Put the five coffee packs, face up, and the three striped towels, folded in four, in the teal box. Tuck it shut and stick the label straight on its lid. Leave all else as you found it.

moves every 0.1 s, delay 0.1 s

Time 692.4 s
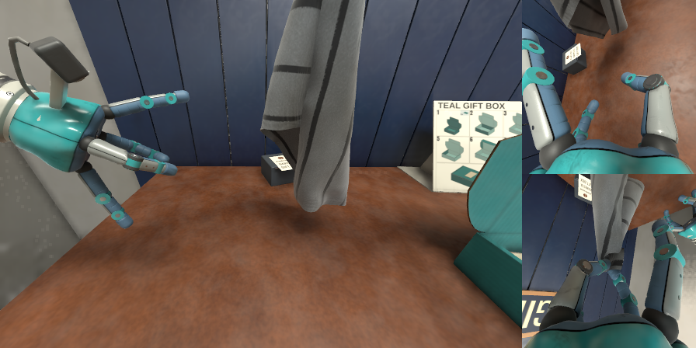C528 R520461308467570563407465491000t500494622i575500622m500506622r424500622e606444281 L466528306571557541556489418050t500531623i596500608m500469623r404500608e363477259 E500528

hold
hold
hold
hold
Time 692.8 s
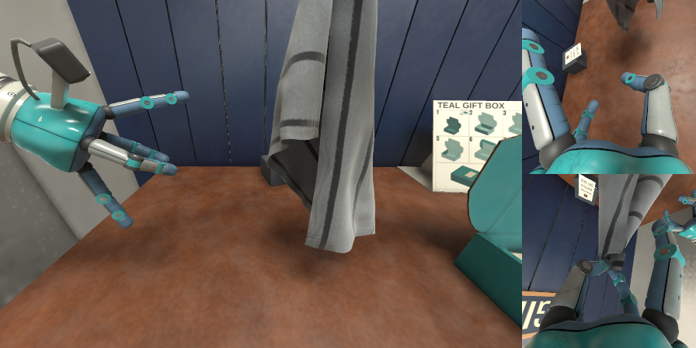C528 R520462308467571563407465491000t500494622i575500622m500506622r424500622e606444280 L466528306571557541556489418050t500531623i596500608m500469623r404500608e363476258 E500528

R499499500
hold
B500500501
hold
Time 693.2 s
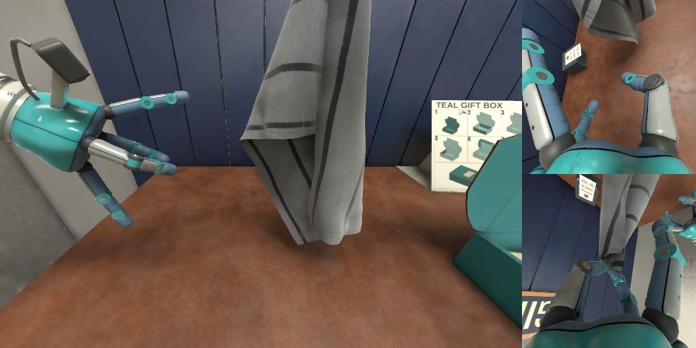C528 R520462308467571563407465491000t500495622i575500622m500506622r424500622e606444280 L466528306571557540556489418050t500531623i596500608m500469623r404500608e363476258 E500528

hold
hold
L500499499
hold
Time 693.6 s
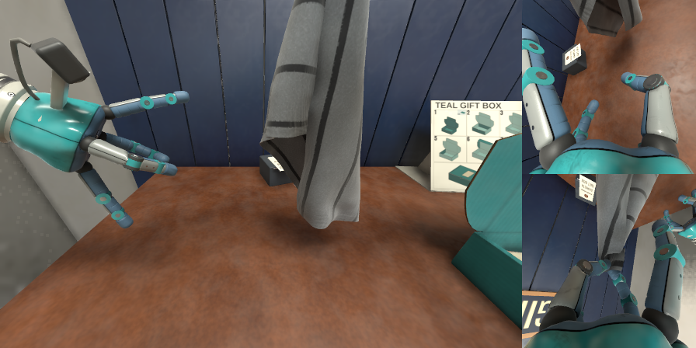C528 R520462308467571563407465491000t500495622i575500622m500506622r424500622e606444280 L466528306571557540556489418050t500531623i596500608m500469623r404500608e363476258 E500528

L499498499
hold
hold
L500499499
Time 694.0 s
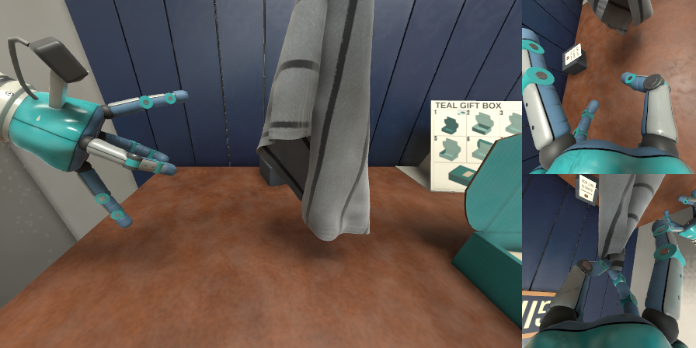C528 R520462308467571563407465491000t500495622i575500622m500506622r424500622e606444280 L466528306571557540556489418050t500531623i596500608m500469623r404500608e363476258 E500528

hold
hold
L501499499
hold
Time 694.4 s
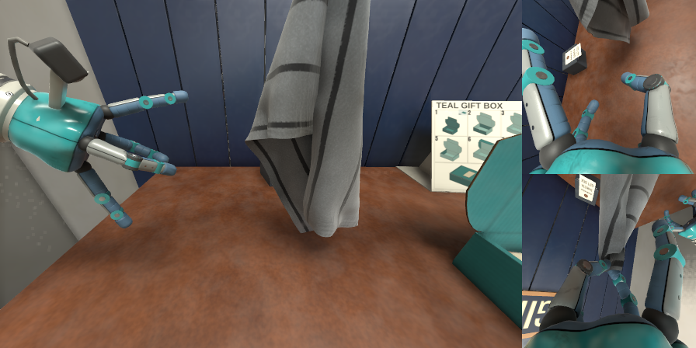C528 R520462308467571563407465491000t500495622i575500622m500506622r424500622e606444280 L466528306571557541556489418050t500531623i596500608m500469623r404500608e363476258 E500528

hold
hold
hold
hold
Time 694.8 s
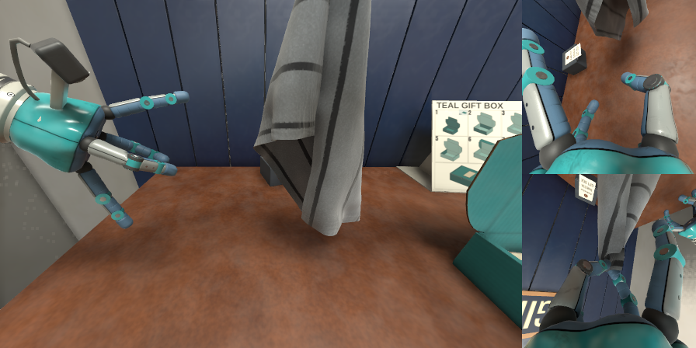C528 R520462308467571563407465491000t500495622i575500622m500506622r424500622e606444280 L466528306571557540556489418050t500531623i596500608m500469623r404500608e363476258 E500528

hold
hold
hold
hold
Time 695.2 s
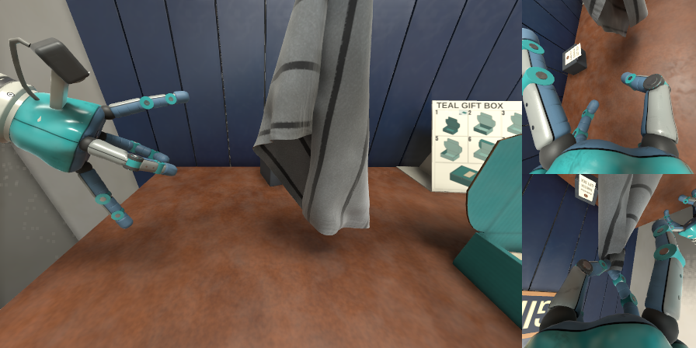C528 R520462308467571563407465491000t500495622i575500622m500506622r424500622e606444280 L466528306571557540556489418050t500531623i596500608m500469623r404500608e363476258 E500528

hold
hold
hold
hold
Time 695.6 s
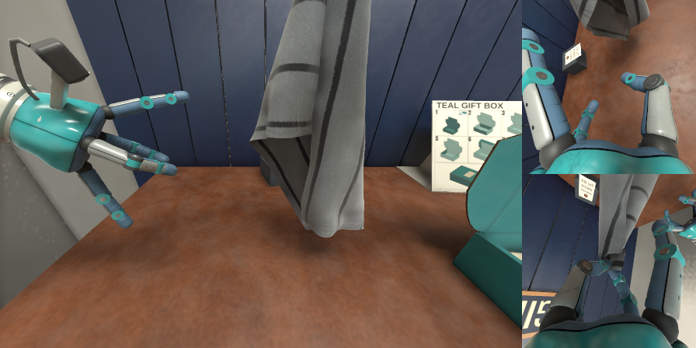C528 R520462308467571563407465491000t500495622i575500622m500506622r424500622e606444280 L466528306571557541556489418050t500531623i596500608m500469623r404500608e363476258 E500528

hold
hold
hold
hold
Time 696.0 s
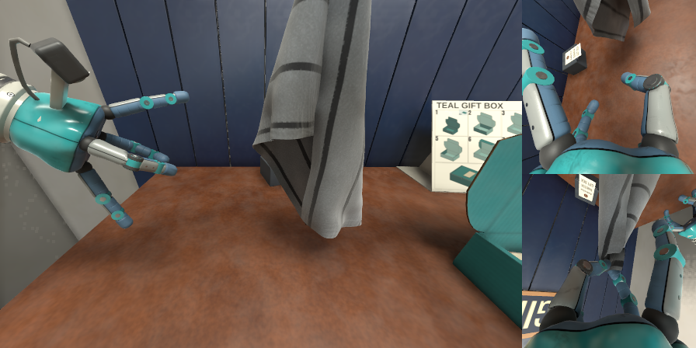C528 R520462308467571563407465491000t500495622i575500622m500506622r424500622e606444280 L466528306571557541556489418050t500531623i596500608m500469623r404500608e363476258 E500528

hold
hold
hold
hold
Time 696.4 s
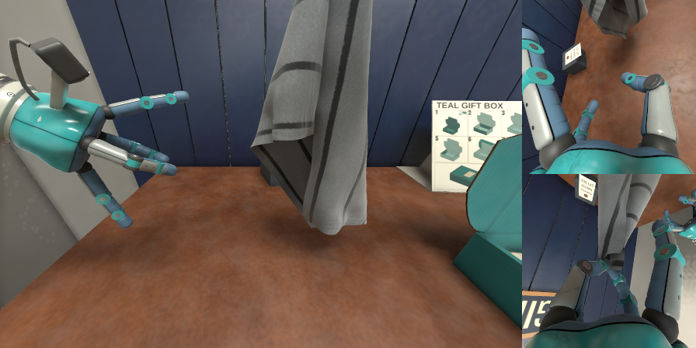C528 R520462308467571563407465491000t500495622i575500622m500506622r424500622e606444280 L466528306571557541556489418050t500531623i596500608m500469623r404500608e363476258 E500528

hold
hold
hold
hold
